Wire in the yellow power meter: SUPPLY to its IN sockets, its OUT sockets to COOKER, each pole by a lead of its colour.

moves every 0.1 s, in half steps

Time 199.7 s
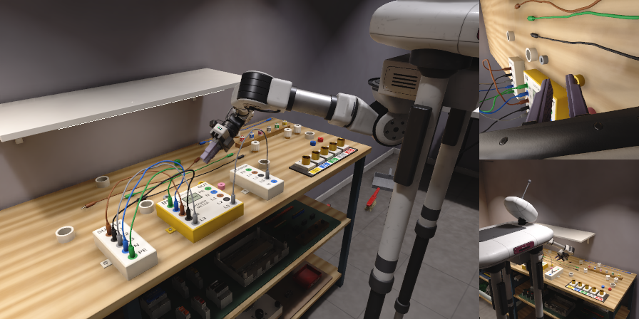C526 R463630523439558446514575565020e509556474

R399508439546454550528
R401508436546454546500
R401508435548454546500
R403508432548454544500
R409510432546456540500
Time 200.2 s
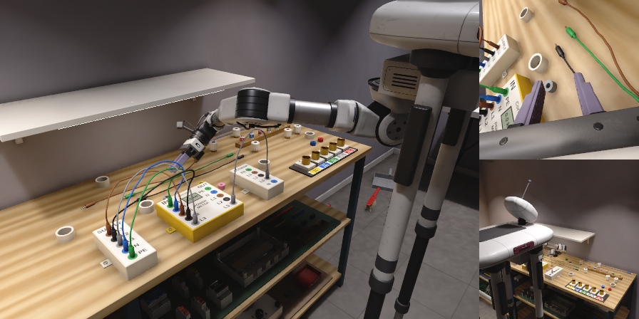C526 R437632506439556443455535582047e507564464

R419512440542460534500
R436518451533468528500
R454528464523478521500
R473530477515488513500
R488518491506494506500
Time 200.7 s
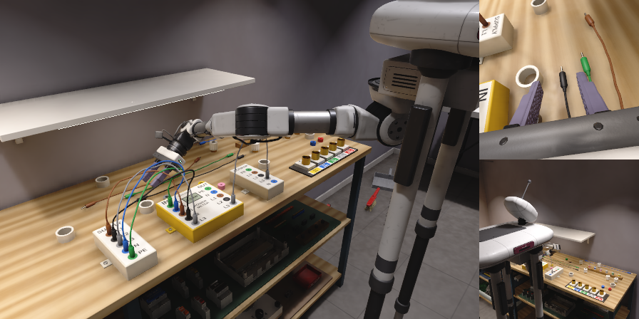C526 R422637495441557443430501572048e507573460

hold
hold
hold
R496504496500502500472
R492512492500504500500
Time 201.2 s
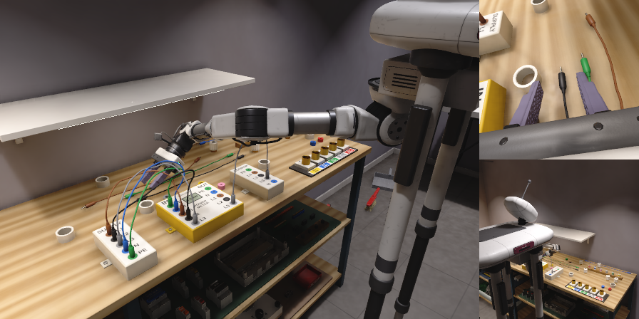C526 R421638495441557443430500571048e507574460

R485520487500504498500
R481526483500506498500
R483528485
R489526488500504500500
R494524494
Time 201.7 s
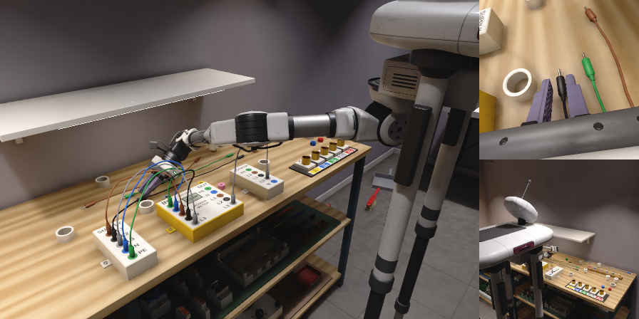C526 R417644491439558445433500574020e507577459

R496520496
R498516500
R500512502
hold
hold
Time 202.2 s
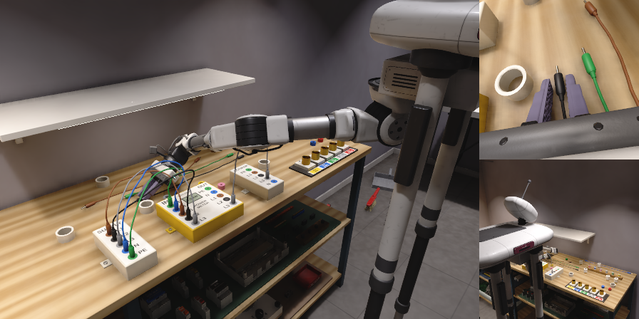C526 R416648490439557445433500574020e507579460

R500502500500500498480
hold
hold
R500502500500500500500
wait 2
R502498500
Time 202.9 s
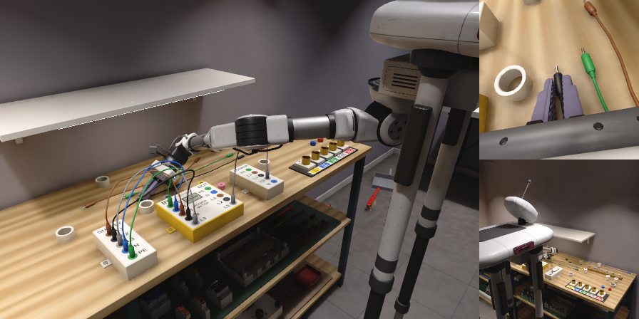C526 R416648490439557445433500574012e507579460

R504478502496506498500
R508452508488514497500
R521428515474526491500
R531418521461538486500
R543412516453544482500
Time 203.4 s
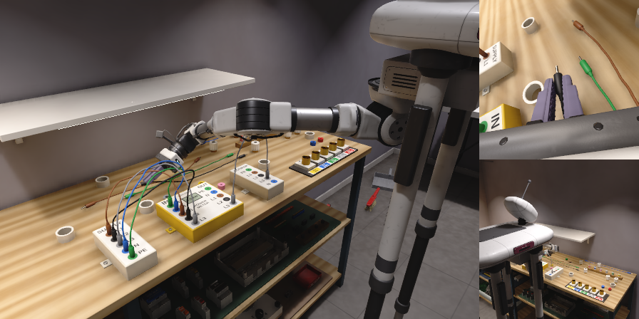C526 R422632494431551448453522585011e507568456

R552412510449548478500
R562418493449546470500
R567430481450544462500e531424440
R571450475458540452500e530462421
R571470475465534442500e526490419
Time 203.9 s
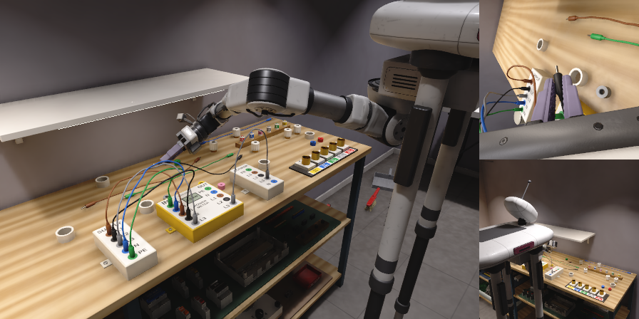C526 R439614491428554457503565576011e514547442

R565486471477526435500e523492437
R561498467489518434500e524488449
R554504461501506436500e520494457
R548508456511496437500
R542510452515486441500
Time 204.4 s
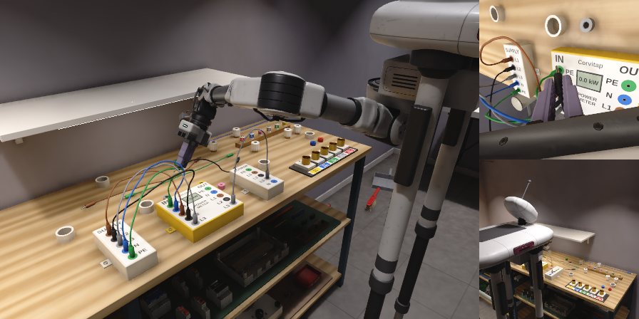C526 R454614481465585461546552572011e520546428

R540514454515480443500
R540518456515474445500
R542520458516472447500e496524492
R546522464514470447500
R553524474512468449500
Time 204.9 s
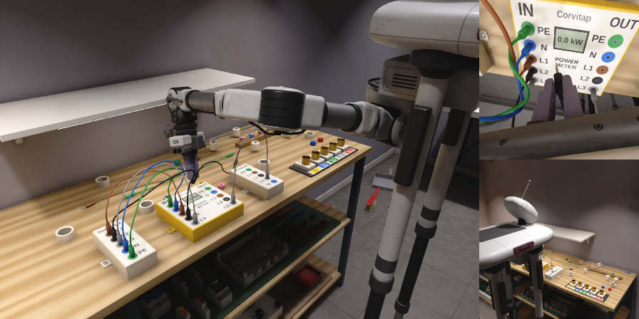C526 R465619470518594473544517588011e520552424

R564528489510466451500e492518504
R570528501506466454500e494500510
R573526511504472464500e498498504
R569528517503478472500e502512492
R557524517501486482500
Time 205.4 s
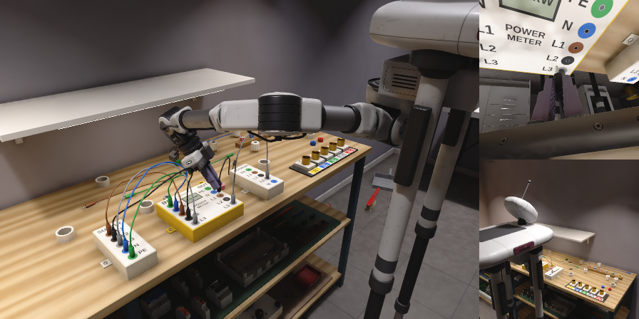C526 R482626472552584486524501597011e519555424

R541520512502492492500
R522512507
hold
R500500500500500498500
R498500500
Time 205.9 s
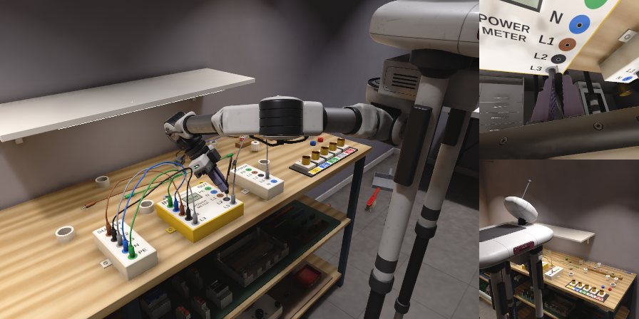C526 R487628473556582488521500598011e519557422

R500500500500500500500
hold
hold
hold
hold
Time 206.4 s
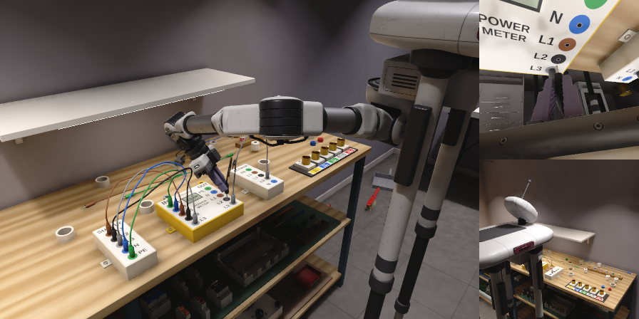C526 R487628473556582488521500598011e519557422

hold
hold
R498500504
R496502508
R498506506
R500510502
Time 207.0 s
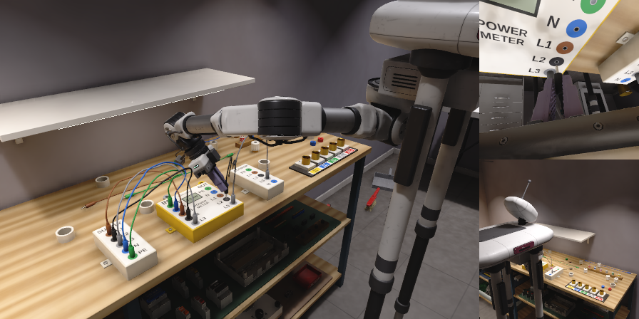C526 R487629474556582488521500598011e519557423

R500512500
R500512500
R500512500
R500512500
R500512500
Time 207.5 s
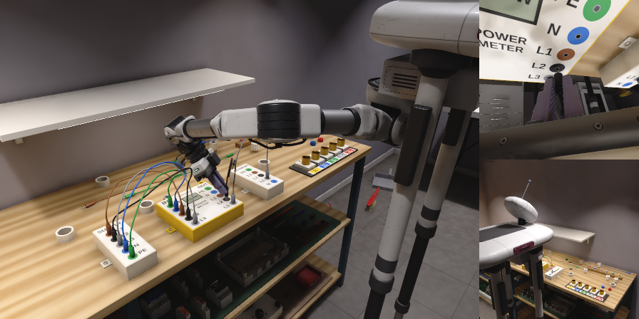C526 R487632475557582488521500598012e518559423

R500514500
R500516500
R500518500
R500518500
R500520500
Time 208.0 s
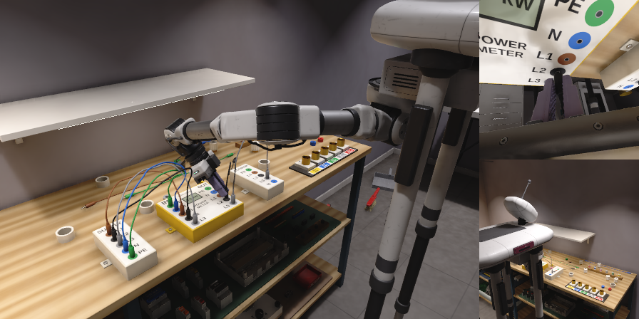C526 R487634475557581488521500598012e518560424

R500524500
R500528500
R500528500
R498502500500500500500
R500502500500500502500
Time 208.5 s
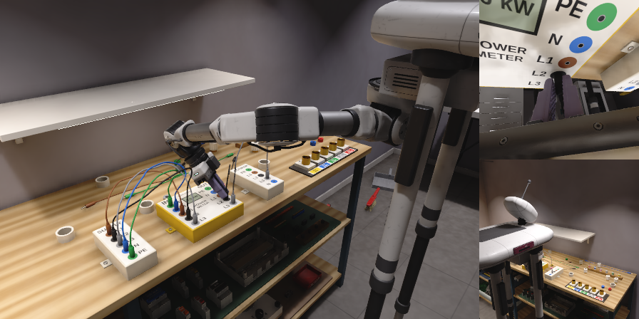C526 R487635475558581488521500598012e517561424

hold
hold
hold
hold
R500500500
R500498500500500502500
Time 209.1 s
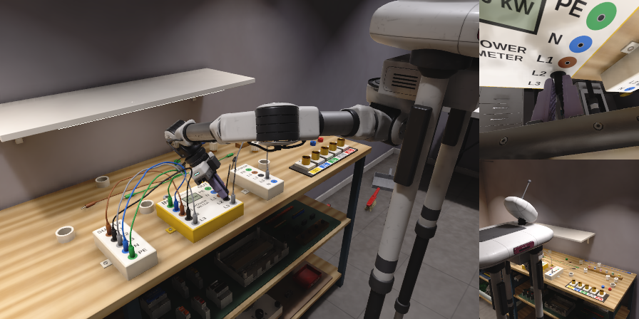C526 R487635475557581488521500598012e518561424

hold
hold
R500498500500500500510
R500498500500500500508
hold
hold
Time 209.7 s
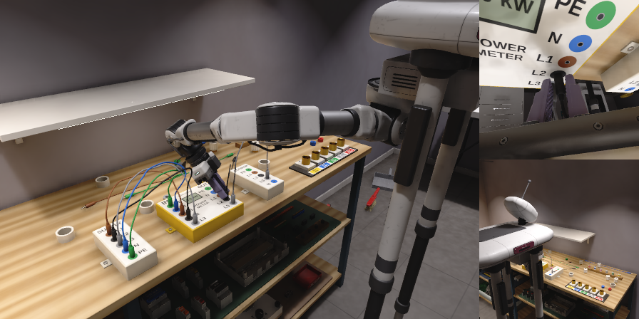C526 R487635475556582488521500598022e518560423

hold
hold
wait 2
R492490500
R480474503
R470464503500498502500
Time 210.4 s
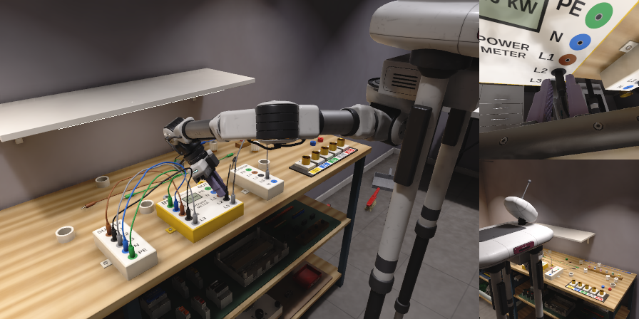C526 R486633475556582488521500598020e518559425

R462468500500496504500
R448472496501494512500
R430474499501488524500
R425476513504486536500
R430478537510490544500
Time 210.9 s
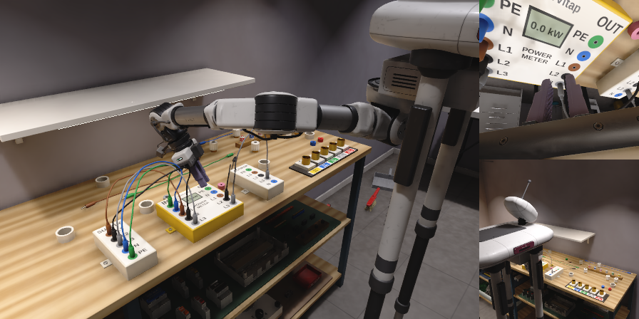C526 R470624476543590493513501599020e517555428

R443482565518498547500
R456488590522508549500
R471494605526520547500
R485504617528530543500
R498512620530538537500
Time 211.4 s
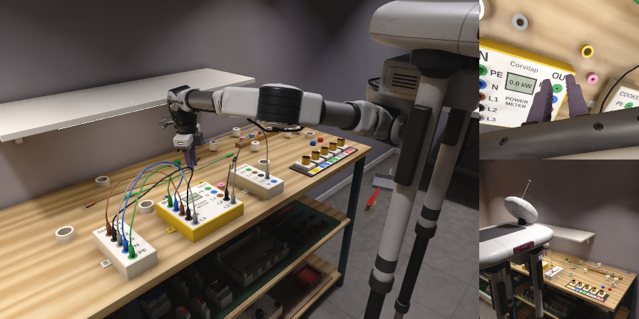C526 R460621496507599509522490597020e519552426

R510514622530544533500
R520514619529550531500
R531514617529554529500
R541512614529556525500
R549510610529558523500
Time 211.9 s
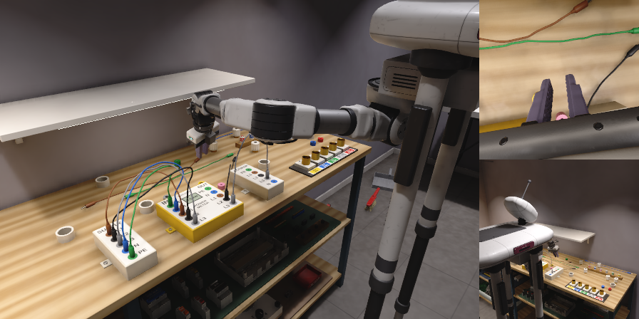C526 R465625530489591539568479570020e516561428

R557508603531560521528
R562506595533560519500
R566510585535560518500
R569514573539560520500
R567524553539558522500
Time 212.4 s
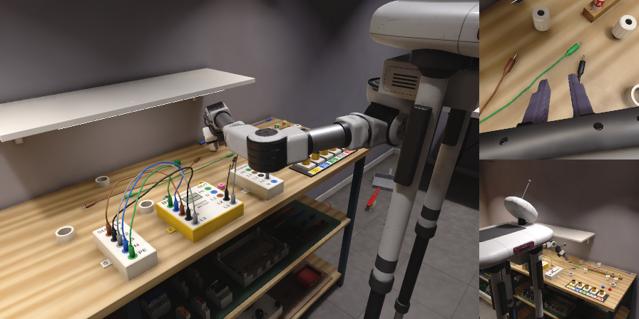C526 R482628554503574567597481517034e514582430

R560534533537552526500
R547542518531540525500
R532548507521526517500
R516540501512514509500
R506520500
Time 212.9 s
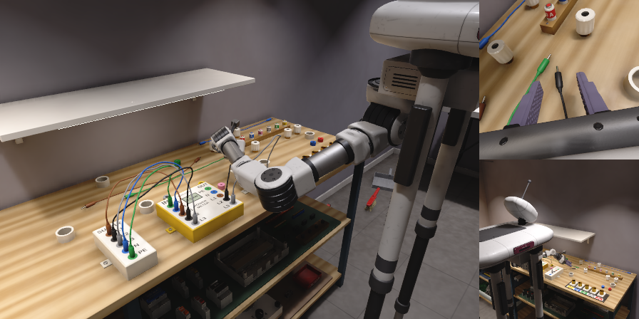C526 R492638558515557581598499483048e520605428

R500504500500502502500
R500500500
R500500500500500500500
hold
hold
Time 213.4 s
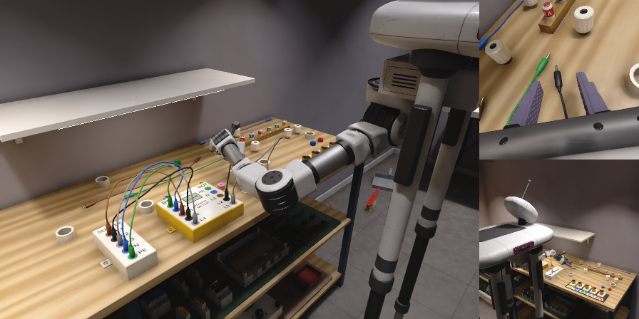C526 R492639558515557581598500482048e521605428

hold
hold
hold
R500504506500500500472
R499510514
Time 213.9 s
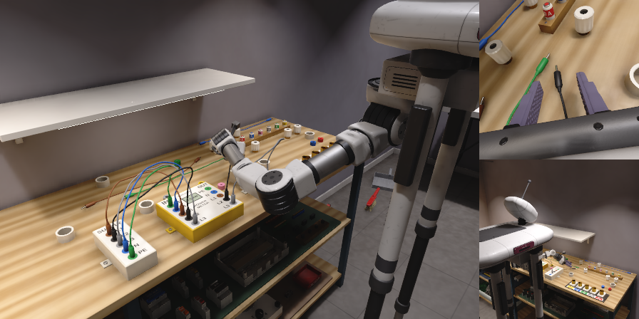C526 R492639558515557581598500482048e521605428

R499520524500502500500
R499524528
R499526526498502500500
R499524518
R501522512
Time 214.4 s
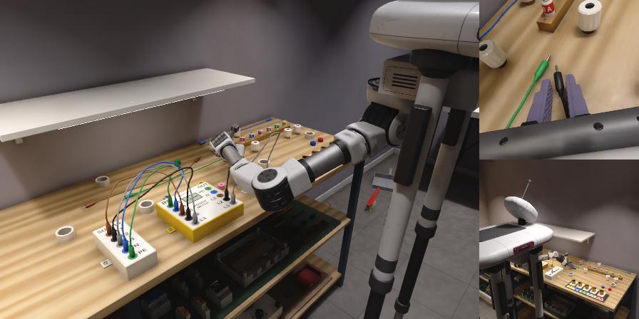C526 R492644565516558580598500481020e519608435

R500520506
R500516502
R500512500
hold
hold
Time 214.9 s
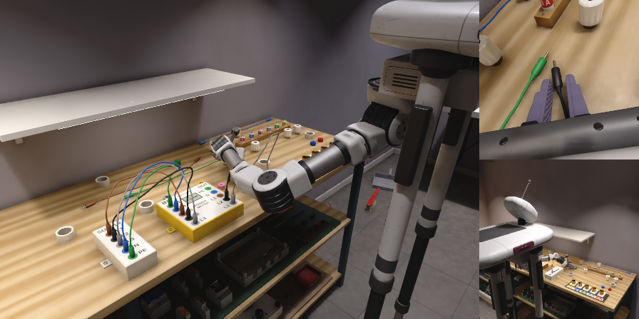C526 R492648566516557580598500481020e519609436

hold
hold
hold
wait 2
R500504502
R500502506
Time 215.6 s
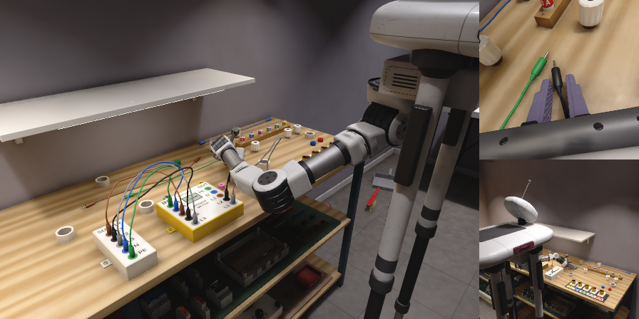C526 R492648566516557580598500481020e519610436

R503502514
R503502520
R505504516
R502506508
hold
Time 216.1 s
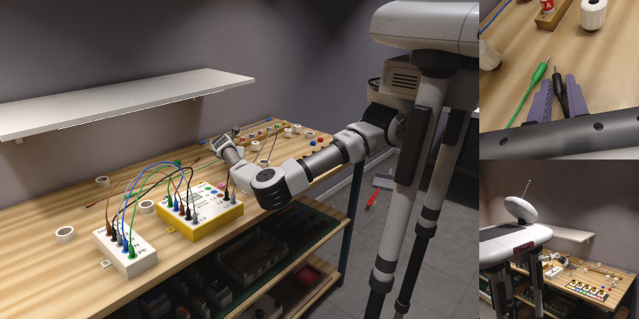C526 R492648568516558580598500481020e518609438

hold
hold
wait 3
R502508504500500500481
hold
hold
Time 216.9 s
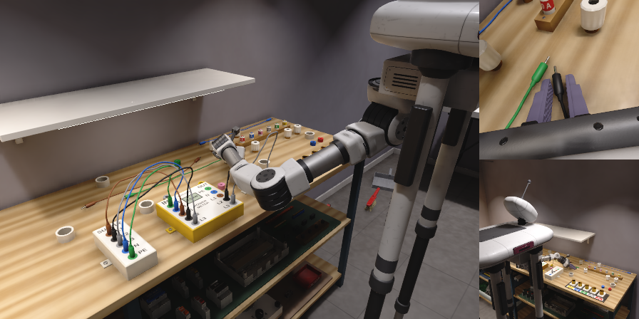C526 R493648568516557580598500481020e518609438

hold
hold
hold
R500494502496500504500
R502470498490500506500
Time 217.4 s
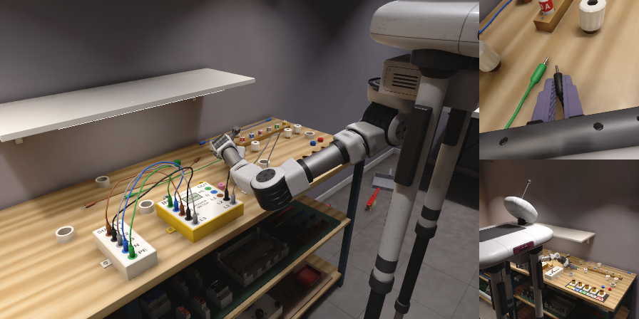C526 R493648568516558580598500480011e518608438

R507444488477498513500
R513434473461498524500
R518438463449500530500e467346516
R524450457443502533500
R530462451439506531500
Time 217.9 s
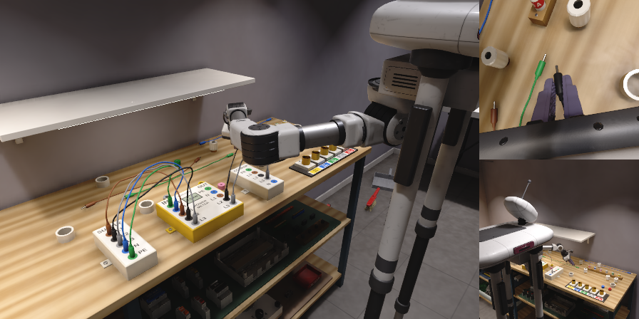C526 R496634563502581558597512479011e510575441

R533472440437510531500
R539480432437514529500
R545488426437518525500
R550494418437522523500
R556498411439526521500e506460546
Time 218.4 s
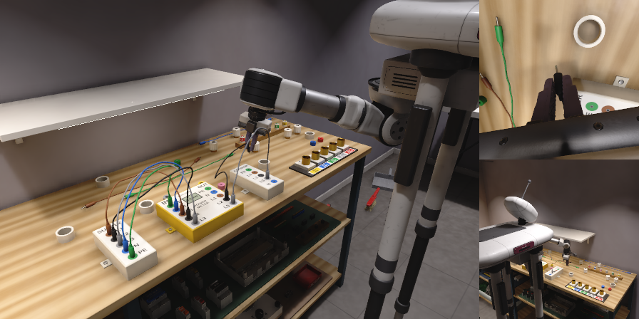C526 R507628546481598508588521458011e511547455

R558498405441528519500e497498532
R554498403445528517500e495510524
R540498408449524514500
R520498419456518510500
R501504434466512506500
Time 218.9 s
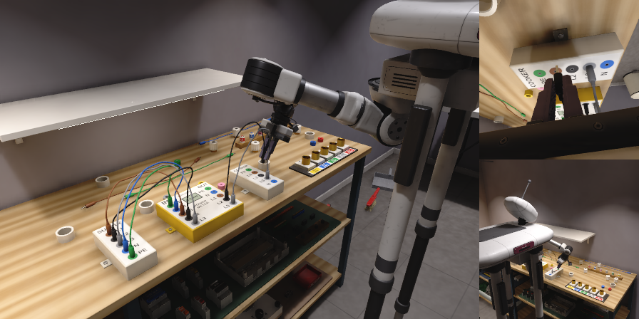C526 R519627522461587469573508432011e512544462

R486514449480506501500
R485514469
R491508486498502498500
hold
hold
